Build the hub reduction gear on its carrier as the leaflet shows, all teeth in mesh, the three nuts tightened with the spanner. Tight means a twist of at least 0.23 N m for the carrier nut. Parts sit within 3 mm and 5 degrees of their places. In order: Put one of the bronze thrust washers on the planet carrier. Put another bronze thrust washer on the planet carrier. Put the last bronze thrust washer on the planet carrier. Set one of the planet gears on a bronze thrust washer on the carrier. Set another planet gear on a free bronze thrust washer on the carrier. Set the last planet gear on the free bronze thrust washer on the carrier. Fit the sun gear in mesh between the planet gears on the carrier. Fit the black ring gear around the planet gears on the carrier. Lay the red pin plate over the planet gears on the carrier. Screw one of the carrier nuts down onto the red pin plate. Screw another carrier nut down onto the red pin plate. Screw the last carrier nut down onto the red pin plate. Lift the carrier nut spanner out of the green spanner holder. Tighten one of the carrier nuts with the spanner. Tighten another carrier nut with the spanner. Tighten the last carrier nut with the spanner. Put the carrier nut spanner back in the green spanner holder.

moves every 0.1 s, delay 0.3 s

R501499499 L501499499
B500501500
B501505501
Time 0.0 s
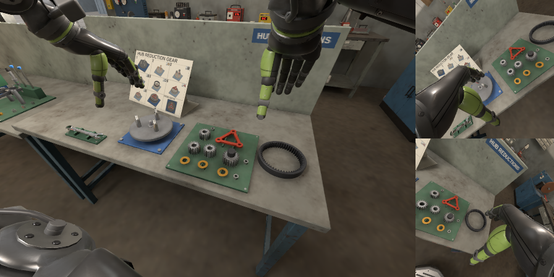C541 R531536322500600500546500589096t515488623i521606624m504606625r487607622l472604602e584508263 L449541341499600500455500411096t515512623i521394624m504394625r487393622l472396602e384526277 E528540

B502511501
B503517502
B503522503
B504527503
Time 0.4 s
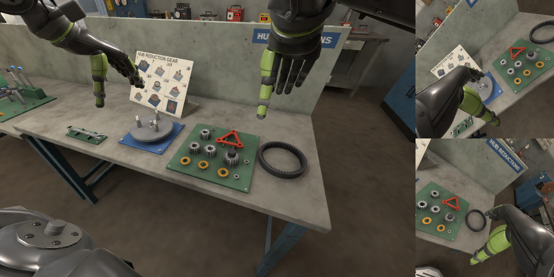C540 R531536323500600500546500589096t515488623i521606624m504606625r487607622l472604602e584508263 L448541341499600500455500411096t515512623i521394624m504394625r487393622l472396602e384526277 E528540

B505532504
B505536504
B506540505
B506544505
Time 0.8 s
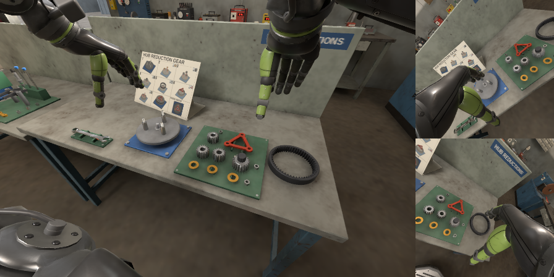C540 R531536323500600500546500589096t515488623i521606624m504606625r487607622l472604602e585508262 L448541341499600500455500411096t515512623i521394624m504394625r487393622l472396602e386526276 E528540

B507547506
B507551506
B508554507
B508557507
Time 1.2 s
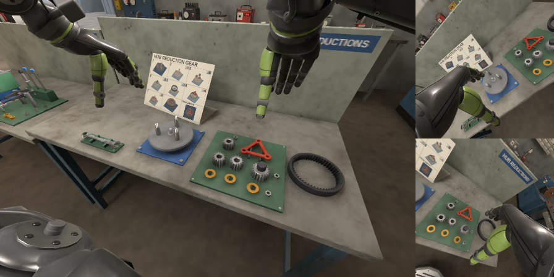C540 R531536323500600500546500589096t515488623i521606624m504606625r487607622l472604602e584508263 L448541341499600500455500411096t515512623i521394624m504394625r487393622l472396602e384526277 E528540

B509558507
B509559507
B509561508
B508560508
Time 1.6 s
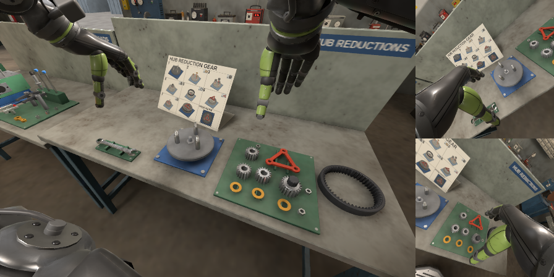C541 R531536323500600500546500589096t515488623i521606624m504606625r487607622l472604602e587508261 L448541341499600500455500411096t515512623i521394624m504394625r487393622l472396602e387526275 E528540

R500499498 B509560507
B509560507
B509559507
B508557507
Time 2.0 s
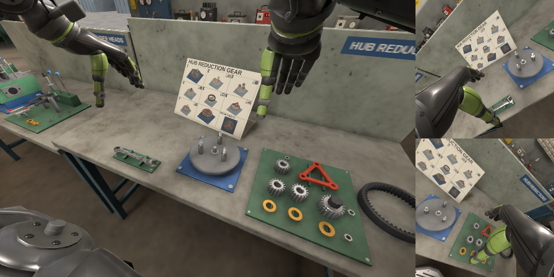C541 R531536322500600500546500589096t515488623i521606624m504606625r487607622l472604602e587508261 L449541341499600500455500411096t515512623i521394624m504394625r487393622l472396602e387526275 E528540

B508555507
B508553507
B507550506
B507547505
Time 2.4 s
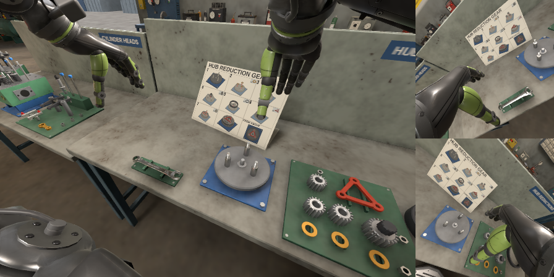C541 R532536322500600500546500589096t515488623i521606624m504606625r487607622l472604602e587508260 L449541341499600500455500411096t515512623i521394624m504394625r487393622l472396602e387526275 E528540

B506543505
B506539505
B505534505
B504530504
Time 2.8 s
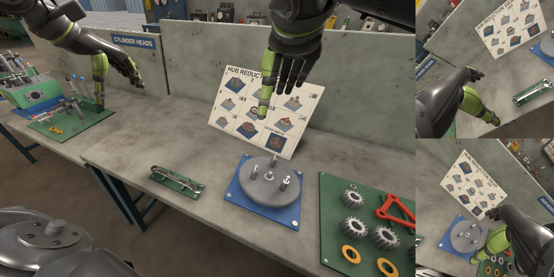C541 R532536322500600500546500589096t515488623i521606624m504606625r487607622l472604602e587508261 L449541340499600500455500411096t515512623i521394624m504394625r487393622l472396602e387526275 E528540

B504525503
B503520502
B502515502
B501509501
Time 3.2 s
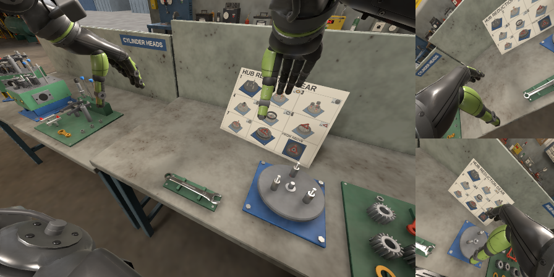C541 R532536322500600500546500589096t515488623i521606624m504606625r487607622l472604602e586508261 L449541340499600500455500411096t515512623i521394624m504394625r487393622l472396602e386525275 E528540

hold
hold
hold
hold
